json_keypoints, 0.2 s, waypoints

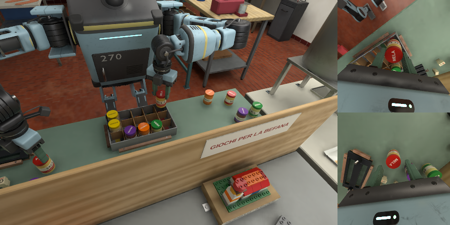R 487 -356 98, 0 0 -100, 71 70 0, 61. L 355 110 127, 0 0 -100, 71 71 0, 44. Base. Camera 917 -95 631, -64 28 -72, 35 94 6
{"right": {"points": [487.3, -355.8, 217.9, 458.6, -384.3, 97.9, 516.3, -327.9, 97.9]}, "left": {"points": [354.6, 110.4, 246.7, 377.4, 133.2, 126.7, 331.8, 87.8, 126.6]}, "base": [0.0, 0.0, 0.000]}

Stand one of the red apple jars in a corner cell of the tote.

{"right": {"points": [486.5, -356.9, 203.9, 457.8, -385.4, 83.9, 515.4, -329.0, 83.8]}, "left": {"points": [354.9, 108.3, 228.7, 376.2, 129.8, 108.7, 333.5, 87.2, 108.6]}, "base": [0.0, 0.1, 0.000]}
